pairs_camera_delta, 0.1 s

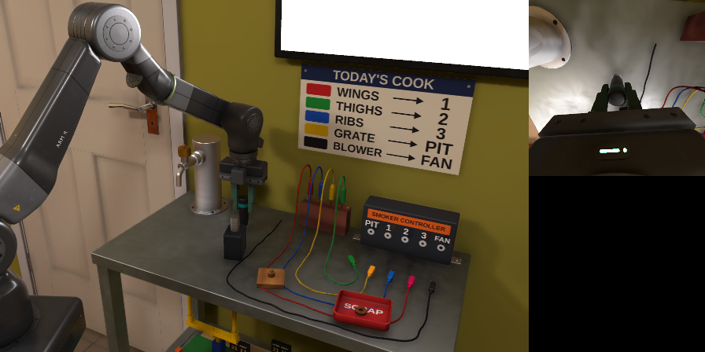R -52 76 1198, -1 92 38, 95 13 -28, 28. Camera 596, 1 -92 -38

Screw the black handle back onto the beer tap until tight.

position x=+0 y=-2 z=-1 grip=-10
